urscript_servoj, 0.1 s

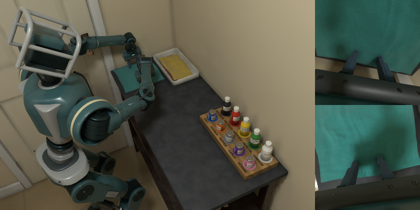R joints 64 -12 -68 43 -118 65 -22, 558 154 816, 15 40 -91, 94 -34 0, 45. L joints 81 29 -101 45 -94 73 -91, 621 334 815, 6 14 -99, -94 33 -1, 44. Torso joints 370. Base. Camera -214 -956 1897, 44 58 -69, 73 -68 -11
servoj([1.1249, -0.2061, -1.1869, 0.7481, -2.0515, 1.1385, -0.3812]) # right
rq_move(150) # right
servoj([1.4199, 0.5085, -1.7596, 0.7787, -1.6356, 1.2812, -1.5950]) # left
rq_move(153) # left
set_torso([0.370])
set_base([0.000, 0.000, 0.0000])

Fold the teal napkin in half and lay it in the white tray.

servoj([1.1204, -0.2137, -1.1899, 0.7321, -2.0514, 1.1336, -0.3863]) # right
rq_move(148) # right
servoj([1.4153, 0.5029, -1.7588, 0.7667, -1.6329, 1.2786, -1.6014]) # left
